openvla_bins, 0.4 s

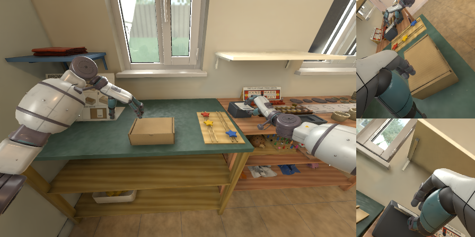R 437 -72 769, -8 4 100, -7 -100 3, 25, tips 21 35 153, 30 80 155, 6 81 154. L -263 -16 627, -5 75 66, -99 5 -14, 116, tips 22 10 153, 30 -126 154, 6 -126 154. Base. Head -3 33. Camera 444, 0 -84 -54

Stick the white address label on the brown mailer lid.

128 126 128 128 128 128 54 128 128 128 128 128 128 128 128 128 128 128 128 128 128 128 248 128 128 128 128 128 128 128 128 128 128 128 128 128 128
